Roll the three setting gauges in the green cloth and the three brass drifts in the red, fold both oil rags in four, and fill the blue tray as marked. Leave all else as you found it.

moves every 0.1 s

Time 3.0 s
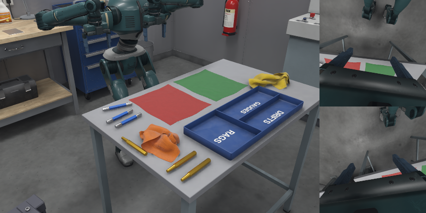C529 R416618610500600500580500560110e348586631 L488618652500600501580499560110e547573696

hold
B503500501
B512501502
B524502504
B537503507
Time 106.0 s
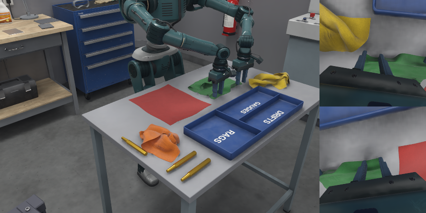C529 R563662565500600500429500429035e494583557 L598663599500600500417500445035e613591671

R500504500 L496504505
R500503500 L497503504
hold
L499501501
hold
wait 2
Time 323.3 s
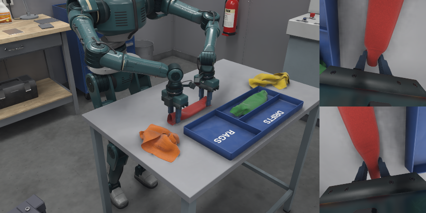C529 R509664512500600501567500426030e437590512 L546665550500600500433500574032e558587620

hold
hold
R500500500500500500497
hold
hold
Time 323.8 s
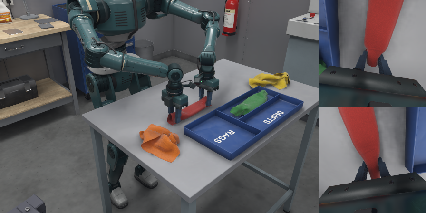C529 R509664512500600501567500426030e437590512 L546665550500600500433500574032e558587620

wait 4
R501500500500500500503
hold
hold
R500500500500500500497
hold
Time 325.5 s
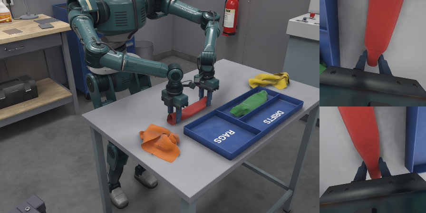C529 R509664512500600501567500426033e437590512 L546665550500600500433500574032e558587620

R501500500500500500497
R501500500500500500494 L499500500500500500494
R500500500
R500500500500500500497
hold
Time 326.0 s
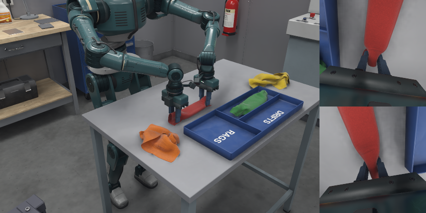C529 R509664512500600501567500426024e437590512 L546665550500600500433500574026e558587620

R500500500500500500497 L500500499500500500494
hold
hold
R500500500
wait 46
R500500500500500500494 L500501500500500500494
hold
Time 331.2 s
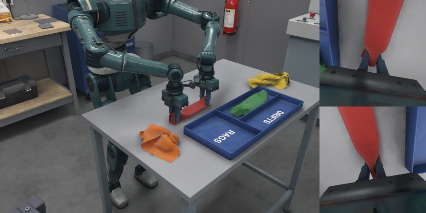C529 R509664512500600501567500426015e437590512 L546665550500600500433500574016e558587620

hold
hold
R500500500500500500492 L500500500500500500492
R500500500500500500492 L500500500500500500492
L500500500500500500495
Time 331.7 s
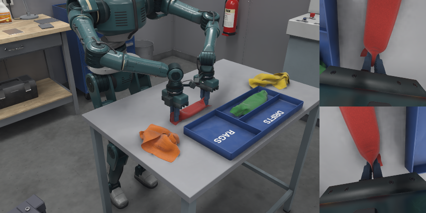C529 R510664512500600501567500426006e437590512 L545665550500600500433500574009e558587620

L501500500500499500495
R500501499 L501500500500499500495
hold
hold
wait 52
R500500500500500500511
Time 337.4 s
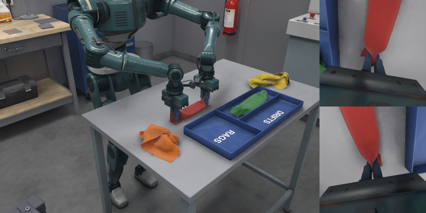C529 R510664512500600501567500426006e438590512 L546665550500600500432500574009e558587620

hold
hold
hold
R500500500500500500491
R500500500500500500491
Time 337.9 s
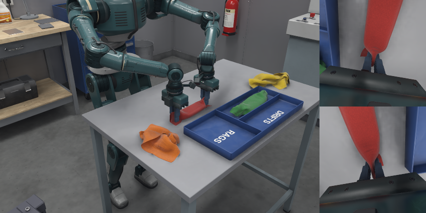C529 R509664512500600501567500426009e437590512 L546665550500600500432500574009e558587620

R500500500500500500494
hold
hold
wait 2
R500501500500500500490
hold
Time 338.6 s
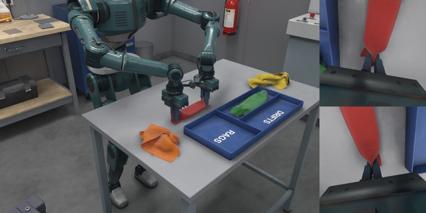C529 R510664512501600501567500426004e437590512 L546665550500600500432500574009e558587620

hold
hold
hold
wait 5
R500499500 L500500500
R500498500 L500499500
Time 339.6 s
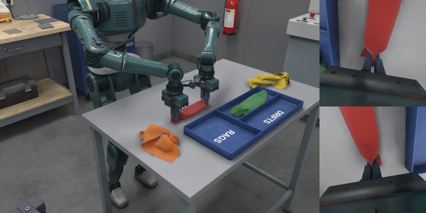C529 R510664512501600501567500426004e437590512 L546665550500600500432500574009e558587620

R500496500499500501500 L500497500
R499495500 L500494499500501499500
R499492500 L500492499
R499490500 L500490499
R500489500 L500489500
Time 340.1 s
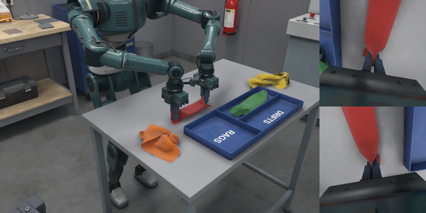C529 R509661512500600500567500426004e437588512 L546662550501600500433500574009e558585620

R500488500 L500488500
R501487500499500500500 L500487499499500500500
R501486499498500499500 L501487499499500499500
R501485499498500499500 L502485499498500498500
R500483499498500498500 L502483499498500498500
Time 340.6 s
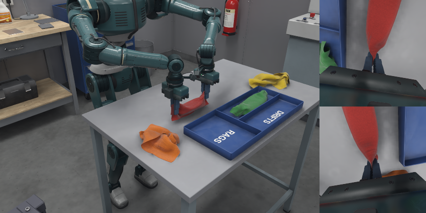C529 R510655512501600498567498426004e436585511 L546656549502600498433503574006e560582621

R501482499 L502482498498500499500
R501482498498500498500 L501482498498500499500
R501484498 L502482497498500498500
R501484498498500499500 L502483498
R501486498499500499500 L502486499499500499500
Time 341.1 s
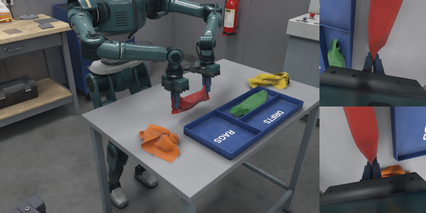C529 R510646511503600495567494426004e435581509 L547648548505600495433507574006e561578622

R501489499499500499500 L502489499
R501492499 L501492499499500499500
R500494499 L500494499
hold
hold
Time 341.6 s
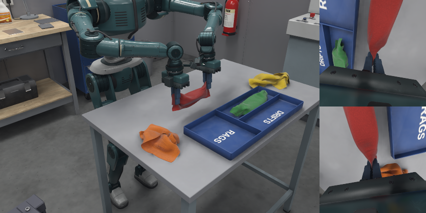C529 R511643511504600494567493426004e435579509 L548644547506600494433508574006e561576623

hold
hold
hold
hold
hold
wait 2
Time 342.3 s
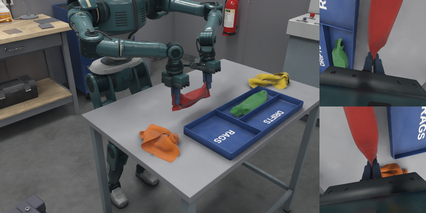C529 R511643511504600494567493426004e435579509 L547644547506600494433508574006e561576622

hold
B501502500
B502506500
B504513501
R501499501 B505519501
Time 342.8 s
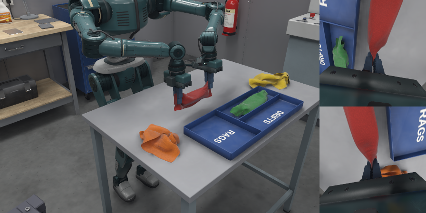C529 R514643512504600494567493426004e437580510 L551644549506600494433508574006e564576624

B506524501
B508528501
B509531501
B510534501
B510536501
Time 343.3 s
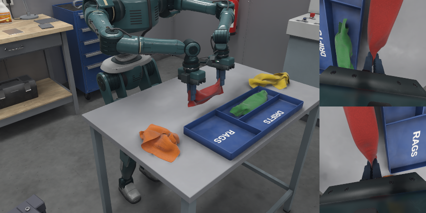C529 R529643520504600494568493427004e451580517 L566644557506600494433508574006e577576631

B511538501
B511538501
B511537501
B510535501
B509532501
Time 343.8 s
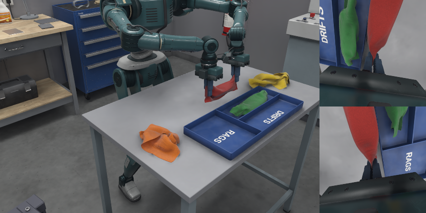C529 R548643529504600494568493427004e470580526 L584644566506600494433508574006e595576640

B508529501
B507525501
B506520501
B504515501
B502509500
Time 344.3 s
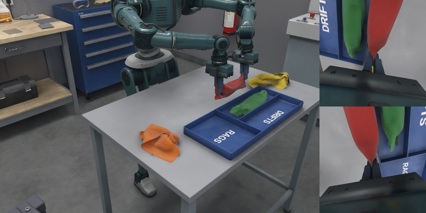C529 R558643535504600494568493427004e482580531 L594644571506600494433508573006e607576646

hold
hold
hold
hold
hold
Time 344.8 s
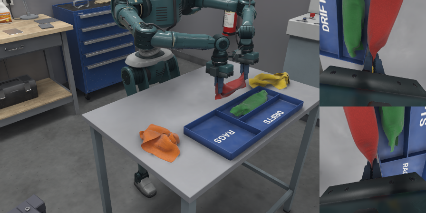C529 R558643535504600494568493427004e482580532 L594644571506600494433508573006e607576647

hold
hold
R502498498499500499500 L502498499
R506497496 L506497496499500499500
R512495493497500498500 L513495492497500498500
R518494490496500496500 L518493489495500496500
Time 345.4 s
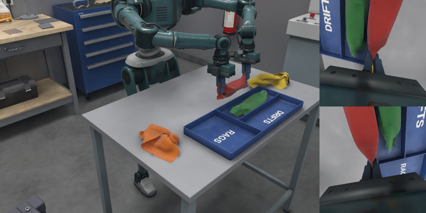C529 R561642533506600492568491427004e484579532 L597643570507599493433510573006e607576646

R522493487495500495500 L523492487495500495500
R524493484494500494500 L525492484495500495500
R525494483494500494500 L525494482494500495500
R524495482494500494500 L524495482493500495500
R522495481494501494500 L522496482493500495500
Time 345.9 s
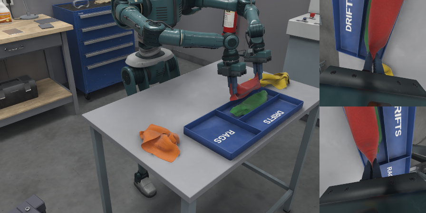C529 R573640525515598483566478429004e491578536 L610641562516597483434523572006e607575645

R521496480494501494500 L520496481494500495500
R520498479494500494500 L519498479494500495500
R520500478494500494500 L520499478494500495500
R520502477494500494500 L520501477494500495500
R521503477493500494500 L521501477494500495500
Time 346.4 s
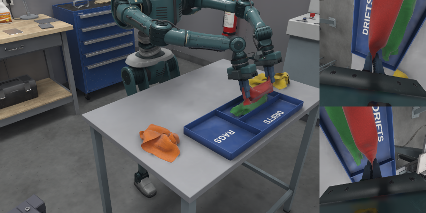C529 R584640514524593474563464431004e497579540 L620641551524593473437536569006e603576639

R519504478494500495500 L519503478494500494500
R518504480494500495500 L518504480494500494500
R515505483494500494500 L515505483494500495500
R513506486494500494500 L512505486494500495500
R509507490495500496500 L509506490495499496500
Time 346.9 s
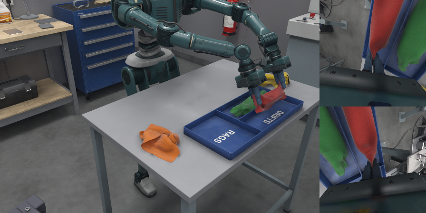C529 R593643505533588465559452435004e504582546 L629644541532588465441548565006e598580633

R506508493 L506509493
R505511495498500499500 L506511496498500499500
R504512495499500498500 L504512496499500499500
R503513496499500498500 L504513497499500498500
R502513497 L502513497
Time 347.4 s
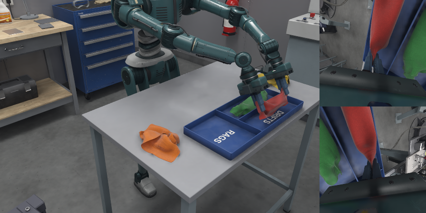C529 R595649502535586462558449437004e509586551 L632650538535586462442551563006e594584629

R502512499498500499500 L502511498499500499500
R501509499 L501509499
R500506500 L500505500499500499500
R500503500 L500503500
hold
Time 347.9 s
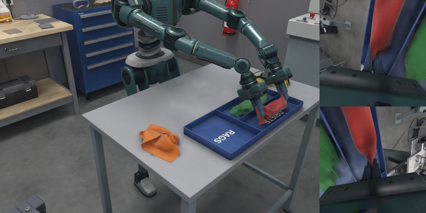C529 R596654501536585461558447438004e511588555 L633655537536585461443553563006e592587628

hold
L500499501500499500500
hold
hold
hold
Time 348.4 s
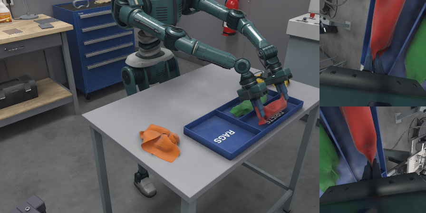C529 R596654501536585461558447438004e511588555 L633655538536585461443553563006e592587628

hold
R501499499 L500499500
R501500499499500499500 L500500500
R501502499 L500503499
R500504498 L500504499
R501505499500501499500 L500505499
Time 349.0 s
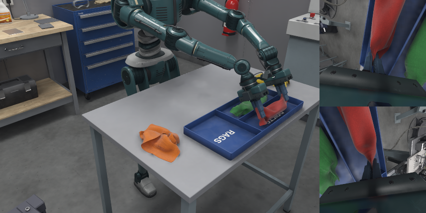C529 R596655501536585461557447438004e513589557 L633656537535585461443553563006e591588627

R500505500 L500505500500499499500
R499505502500500500500 L499505502
R497504503500500501500 L497504504501500500500
R496504504501500501500 L496505504
R496505504501500501500 L495506504502500501500
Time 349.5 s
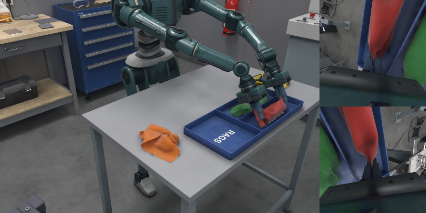C529 R595658501535585461557447437004e512590557 L632659538536585461443553563006e590589627

R497506504501500501500 L496506504
R497506504501500501500 L497505503501500501500
R498505503501500501500 L498505503501500501500
R498504502 L498504502
L499503501
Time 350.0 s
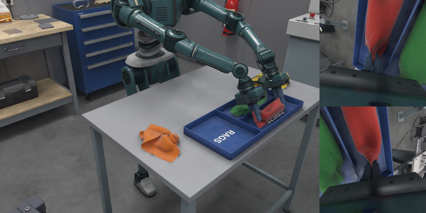C529 R594660503534586463558449436004e511591556 L630661540534586463442551564006e591590628

R499502501
L500501501
hold
L500500500501499500500
hold
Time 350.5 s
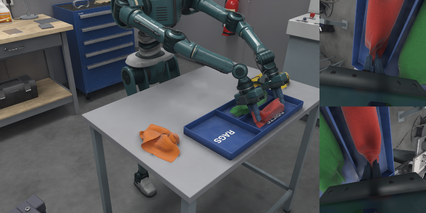C529 R594661503534586462558449436004e511592556 L630662540534586463442550564006e591590628

hold
hold
hold
L500499500500500500500
hold
hold
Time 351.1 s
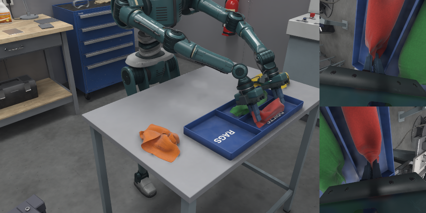C529 R594661503534586463558449436004e511592556 L630662540534586463442551564006e591590628

hold
R500501499500500501523 L500501500500500500521
hold
R501500500500500500500
hold
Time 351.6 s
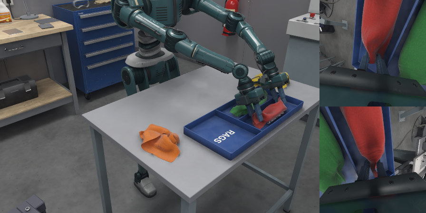C529 R594661503534587463558450436024e512592557 L630662540534586463442551564025e591590628

hold
hold
R500500500
hold
hold
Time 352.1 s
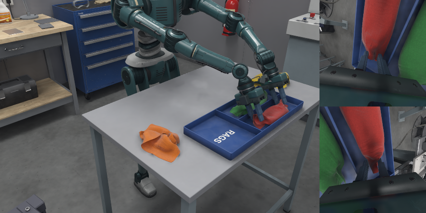C529 R594661503534586463558450436027e512592557 L630662540534586463442551564027e591590628

R499499500
L499499500501500501500
R498496500 L499497501
R498494502 L499494502
R496491503 L499491505
